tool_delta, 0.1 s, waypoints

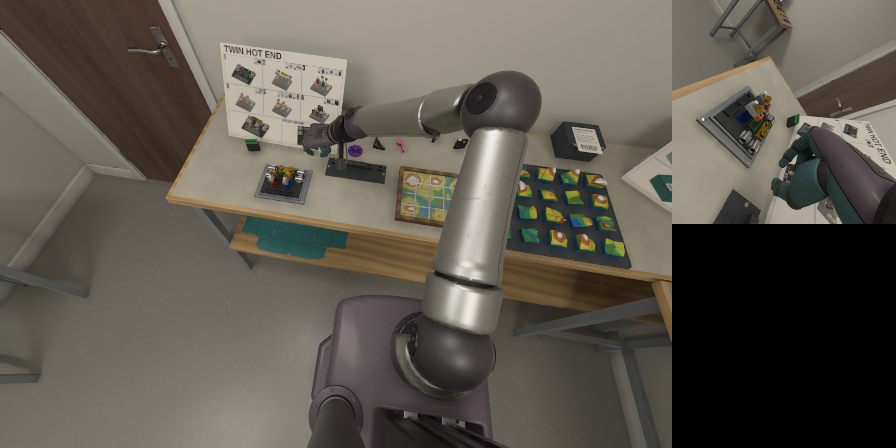R -60 685 614, -2 94 33, -98 -7 16, 7, tips 15 31 124, 16 63 126, 6 43 74, -10 40 66, -21 40 59. Base. Camera 791, 0 88 47, 100 0 0

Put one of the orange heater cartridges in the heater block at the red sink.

R467461528499498502501t500499500i500500500m500500500r500500499l501500499 B500500500
